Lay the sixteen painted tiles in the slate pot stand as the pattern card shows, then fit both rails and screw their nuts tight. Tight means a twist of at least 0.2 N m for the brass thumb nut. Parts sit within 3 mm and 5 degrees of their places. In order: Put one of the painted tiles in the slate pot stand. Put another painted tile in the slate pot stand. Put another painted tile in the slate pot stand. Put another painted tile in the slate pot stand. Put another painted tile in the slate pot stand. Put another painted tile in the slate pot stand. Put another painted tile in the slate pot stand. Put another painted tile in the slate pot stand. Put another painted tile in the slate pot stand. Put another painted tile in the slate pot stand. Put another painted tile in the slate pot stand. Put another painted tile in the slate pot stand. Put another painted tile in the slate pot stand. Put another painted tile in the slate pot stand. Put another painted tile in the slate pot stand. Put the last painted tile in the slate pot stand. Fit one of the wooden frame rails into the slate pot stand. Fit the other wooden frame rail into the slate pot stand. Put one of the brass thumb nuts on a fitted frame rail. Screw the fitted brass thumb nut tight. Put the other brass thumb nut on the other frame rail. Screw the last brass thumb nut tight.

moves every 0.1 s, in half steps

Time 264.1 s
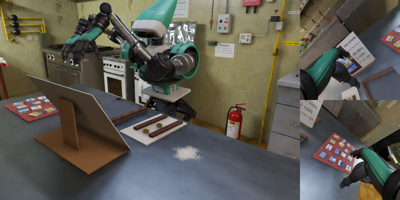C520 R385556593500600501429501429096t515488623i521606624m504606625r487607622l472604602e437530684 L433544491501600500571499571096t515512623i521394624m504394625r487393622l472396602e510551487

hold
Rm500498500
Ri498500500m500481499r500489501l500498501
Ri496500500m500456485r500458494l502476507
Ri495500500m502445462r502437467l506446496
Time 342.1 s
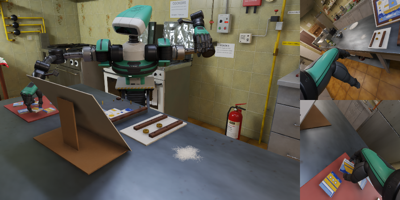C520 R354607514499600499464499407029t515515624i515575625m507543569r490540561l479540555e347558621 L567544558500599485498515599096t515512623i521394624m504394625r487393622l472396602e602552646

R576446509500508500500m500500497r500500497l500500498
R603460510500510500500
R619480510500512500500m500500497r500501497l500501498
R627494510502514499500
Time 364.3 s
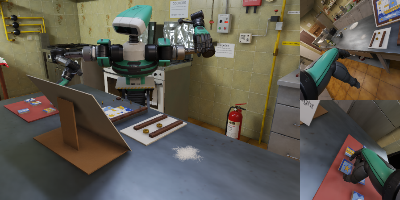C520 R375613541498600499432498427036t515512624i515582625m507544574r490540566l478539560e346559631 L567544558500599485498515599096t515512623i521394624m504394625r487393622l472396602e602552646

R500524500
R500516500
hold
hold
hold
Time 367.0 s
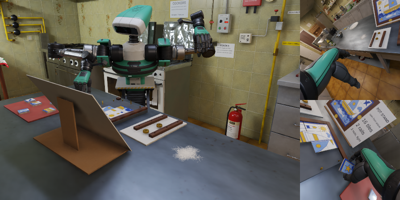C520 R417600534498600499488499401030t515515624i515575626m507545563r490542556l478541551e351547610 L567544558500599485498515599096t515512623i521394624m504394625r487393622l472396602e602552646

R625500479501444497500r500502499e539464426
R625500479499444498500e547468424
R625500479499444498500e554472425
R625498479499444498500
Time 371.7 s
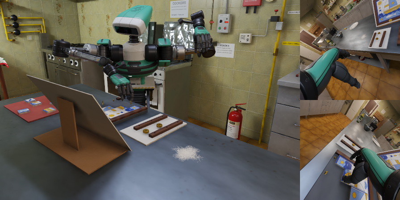C520 R467600525514599491570484430043t515507624i515586626m507544574r490540566l479539559e370542582 L567544558500599485498515599096t515512623i521394624m504394625r487393622l472396602e602552646

R389500552511498496500e415518590
R388500554511498496500
R388500554511498499500
R388500554511498499500
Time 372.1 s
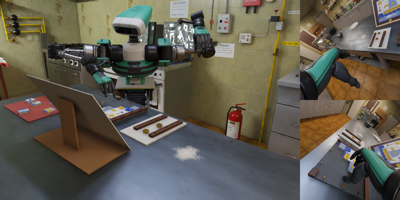C520 R443600536516599498570487430043t515507624i515586626m507544574r490540566l479539559e353548604 L567544558500599485498515599096t515512623i521394624m504394625r487393622l472396602e602553646

R387502553512498498500
R387502553512498498500
R387502553513498499500
R386502554513498499500
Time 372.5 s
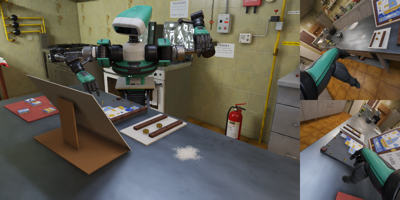C520 R419600548518598507571492430043t515507624i515586626m507544574r490540566l479539559e346557628 L567544558500599485498515599096t515512623i521394624m504394625r487393622l472396602e602553646

R386500554512498498500
R387502553512498498500e507536580
R387502553512496498500e511536569
R387504553511496499500e513530561
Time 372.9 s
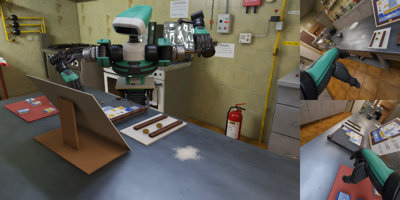C520 R395600559521597514572495430043t515507624i515586626m507544574r490540566l479539559e347565646 L567544558500599485498515599096t515512623i521394624m504394625r487393622l472396602e602552646

R391524551512498500500e513522550
R402544547512498500500
R428548535509498500500
R452542521506498499500
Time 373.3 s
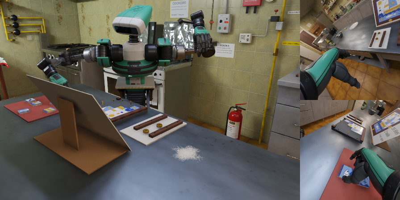C520 R377609568522595520572498431043t515507624i515586626m507544574r490540566l479539559e349569656 L567544558500599485498515599096t515512623i521394624m504394625r487393622l472396602e602552646

R478524510
hold
R500500500501500502500
hold
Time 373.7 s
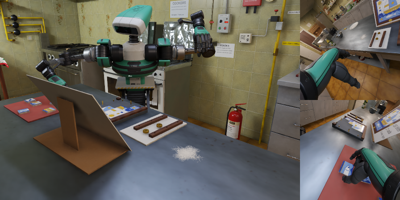C520 R375611569522595521573499431043t515507624i515586626m507544574r490540566l479539559e349569656 L567544558500599485498515599096t515512623i521394624m504394625r487393622l472396602e602552646

hold
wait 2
R500506500t500505500i500496500
R498516501
R498524501
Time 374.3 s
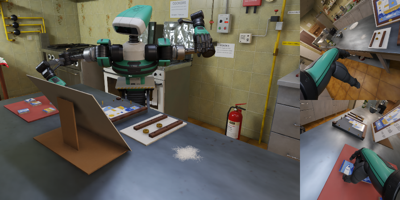C520 R375613569522595521573499431037t515511624i515583626m507544574r490540566l479539559e349569656 L567544558500599485498515599096t515512623i521394624m504394625r487393622l472396602e602552646

R500526500t500504500i500496500
R500516500i500496500
Rt499504500i500496500
Rt499504500i500495500
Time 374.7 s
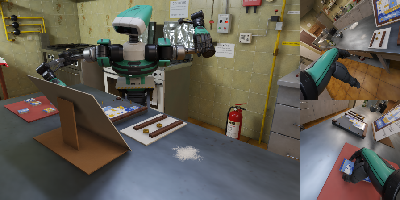C520 R375615569521595522573500431034t516512624i515579626m507544574r490540566l479539559e349568656 L567544558500599485498515599096t515512623i521394624m504394625r487393622l472396602e602552646

Rt499504500i500495500
Rt499505500i500494500
Ri500494500
Ri500498500
Rt499504500i501496499
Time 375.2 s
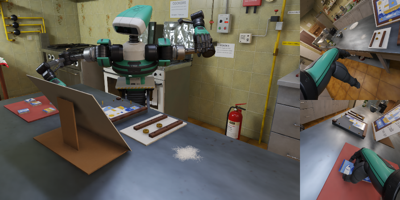C520 R375615569521595522573500431032t516512624i515575626m507544574r490540566l479539559e349568656 L567544558500599485497515599096t515512623i521394624m504394625r487393622l472396602e602552646

Rt499509499i501491498m500500498r500500499l500500499
R501504502t500514498i502486497m500500497r500500497l500500497
R501486502m500500497
R504464500t500515499m500500497r500500497
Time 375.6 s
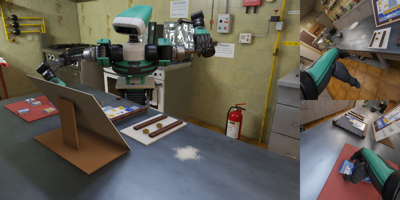C520 R375613569521595522573500431030t516513624i515573625m507544571r490540563l479540557e349568656 L567544558500599485498515599096t515512623i521394624m504394625r487393622l472396602e602552646

R517446493m500500497r500500497l501501498e499504494
R538442486m500500497l501501498
R568452474m500500497r500500497l501501498
R592466463m500500497r500500497l500500498
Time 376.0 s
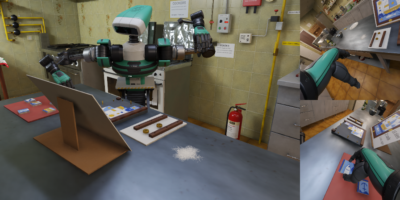C520 R386602565521595521573499431030t515513625i516573625m507544568r490540560l479541554e348568652 L567544558500599485498515599096t515512623i521394624m504394625r487393622l472396602e602552646

R607484458500502500500
R612494455t502515498m500500497r500501498l500500498
R614498454
R616500454
